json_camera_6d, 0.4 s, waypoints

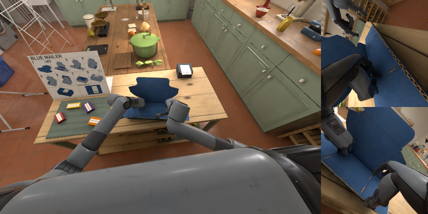R 53 27 654, 1 51 86, -8 -86 51, 48, tips 17 2 123, 27 90 125, 6 44 74, -13 40 66. L -140 -4 762, -5 11 99, -99 10 -6, 0, tips 15 -32 107, 24 -46 107, 6 -47 67, -14 -43 56. Head -8 59. Camera 1447, 0 -52 -85
{"right": {"position": [0.053, 0.027, 0.654], "rotation": [-0.997, 0.070, -0.034, -0.078, -0.858, 0.508], "gripper": 0.048, "thumb": [0.017, 0.002, 0.123], "index": [0.027, 0.090, 0.125], "middle": [0.006, 0.044, 0.074], "ring": [-0.013, 0.040, 0.066]}, "left": {"position": [-0.140, -0.004, 0.762], "rotation": [0.109, 0.988, -0.105, -0.993, 0.104, -0.058], "gripper": 0.000, "thumb": [0.015, -0.032, 0.107], "index": [0.024, -0.046, 0.107], "middle": [0.006, -0.047, 0.067], "ring": [-0.014, -0.043, 0.056]}, "head": [-0.140, 1.027]}

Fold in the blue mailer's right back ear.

{"right": {"position": [0.093, -0.009, 0.652], "rotation": [-0.929, 0.318, -0.191, -0.371, -0.807, 0.459], "gripper": 0.049, "thumb": [0.016, 0.002, 0.123], "index": [0.027, 0.090, 0.125], "middle": [0.006, 0.044, 0.074], "ring": [-0.013, 0.041, 0.066]}, "left": {"position": [-0.140, 0.003, 0.773], "rotation": [0.109, 0.985, -0.135, -0.993, 0.102, -0.061], "gripper": 0.000, "thumb": [0.021, -0.058, 0.093], "index": [0.022, -0.028, 0.091], "middle": [0.006, -0.046, 0.066], "ring": [-0.013, -0.043, 0.056]}, "head": [-0.140, 1.027]}
